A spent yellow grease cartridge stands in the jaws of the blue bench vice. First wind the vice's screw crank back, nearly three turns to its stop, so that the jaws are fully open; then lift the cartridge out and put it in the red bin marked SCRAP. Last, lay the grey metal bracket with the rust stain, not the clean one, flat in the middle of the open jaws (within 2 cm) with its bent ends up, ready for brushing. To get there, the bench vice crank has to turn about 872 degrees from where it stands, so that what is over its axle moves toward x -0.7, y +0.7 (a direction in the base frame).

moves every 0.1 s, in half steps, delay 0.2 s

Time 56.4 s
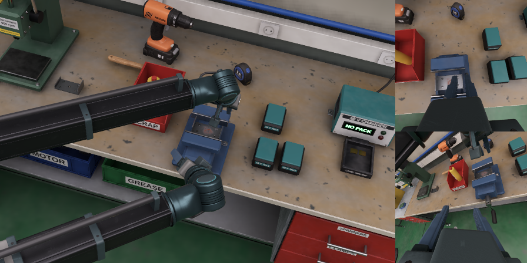C550 R509782458479558579578558478052e499746397 L542801519513588546596500473014e510746482

hold
hold
hold
hold
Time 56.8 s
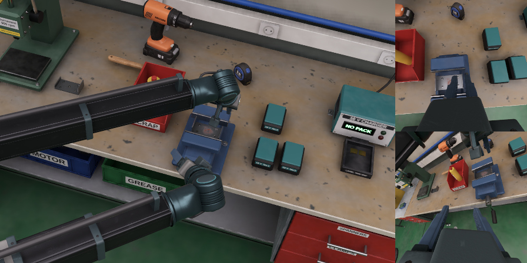C550 R509782458479557579578558478052e499746397 L542801519513588546596500473014e510746482

hold
hold
hold
hold
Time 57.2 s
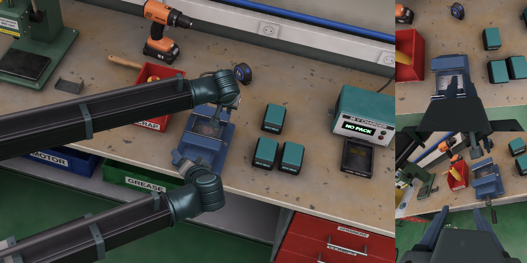C550 R509782458479557579578558478052e499746397 L542801519513588546596500473014e510746482

done
